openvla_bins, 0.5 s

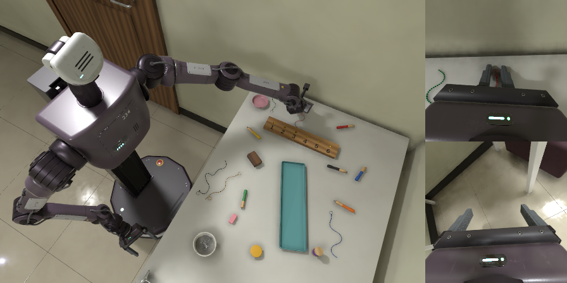R -325 505 1347, 58 67 46, -76 66 0, 110. L 455 -200 1398, 44 -21 87, 81 51 -29, 21. Base. Camera 1954, -2 -46 -89

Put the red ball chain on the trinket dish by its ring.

128 128 128 128 128 128 255 128 129 130 128 128 127 42 128 128 128
